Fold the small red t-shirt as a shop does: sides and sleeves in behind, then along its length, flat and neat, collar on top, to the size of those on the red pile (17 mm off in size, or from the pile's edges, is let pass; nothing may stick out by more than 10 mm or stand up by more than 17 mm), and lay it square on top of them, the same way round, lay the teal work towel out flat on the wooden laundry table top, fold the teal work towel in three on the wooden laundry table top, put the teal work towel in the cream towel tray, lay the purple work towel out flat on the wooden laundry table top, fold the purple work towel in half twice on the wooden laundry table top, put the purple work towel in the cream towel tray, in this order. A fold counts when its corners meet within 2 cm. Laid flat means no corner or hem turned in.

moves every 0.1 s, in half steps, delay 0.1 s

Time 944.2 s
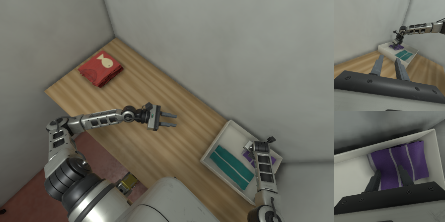C569 R637717270542591500567469432048e587641209 L521673301598517492492500400032e397668288

R496514500508496511494
R498514499508494511500
R501510498506496510500
R502510496504496509494
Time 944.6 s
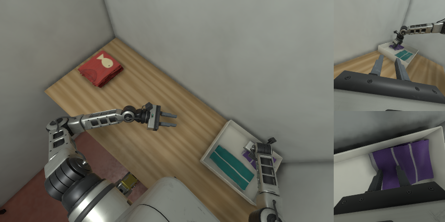C569 R637718271536593505570476433037e588641207 L521673301598517492492500400032e397668288

R504508493503498506496
R506506492503498504500
R505506494503498504507
R506506492502498505500
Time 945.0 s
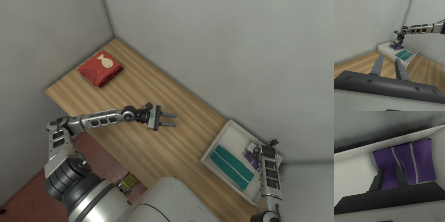C569 R637718270531594510573483433033e589642205 L521673301598517492492499400032e397669288

R505508494502498505500
R505506494
R505506496500500500500
R502506496
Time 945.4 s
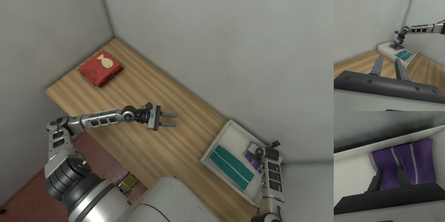C569 R638719270528595512574486434039e590642204 L521673301598517492492499400032e397668288

R502506496500500500503
hold
hold
hold
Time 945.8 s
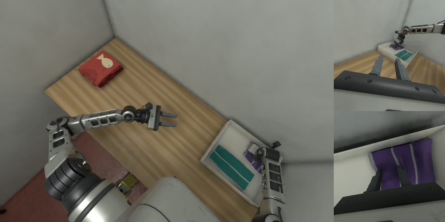C569 R638719269528595513574487434042e590642203 L521673301598517492492500400032e397668288

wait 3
R499508497502498505500
R499510497506496510500
R501510498508496511500
R501510498508496511500
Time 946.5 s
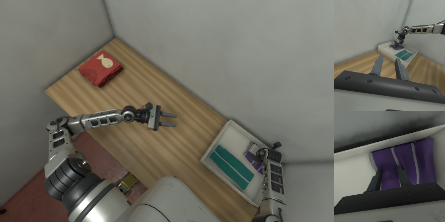C569 R638719269526596515575490434042e590643202 L521673301598517492492499400032e397668288

R501508498508496511500
R499508497507496508500
hold
R499506497501500503500
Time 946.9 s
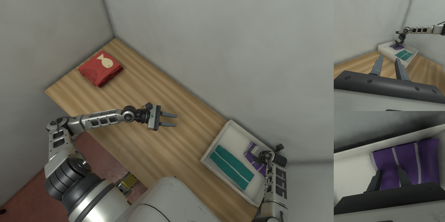C569 R639719269517596522577501437042e590644201 L521673301598517492492499400032e397668288

R498506499
R495506502
R491506504
R487506507
